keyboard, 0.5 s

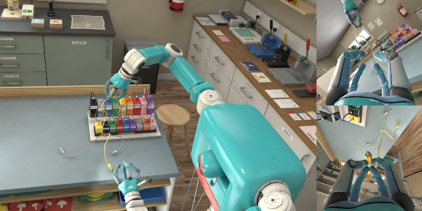R -116 770 1157, -44 90 3, -25 -9 -96, 8, tips 0 -12 123, 14 0 123, 0 10 121, -9 0 121. L -22 940 917, -32 -26 91, 95 -1 33, 30, tips 0 22 123, 22 0 123, 0 -22 123, -22 0 123. Base. Camera 1123, 7 56 82, 99 -12 0

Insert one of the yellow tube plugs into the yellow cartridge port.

R> d9 r71 w11 k13 e24 j10 x3 middle 0 -1 0 ring 1 0 0 L> x1
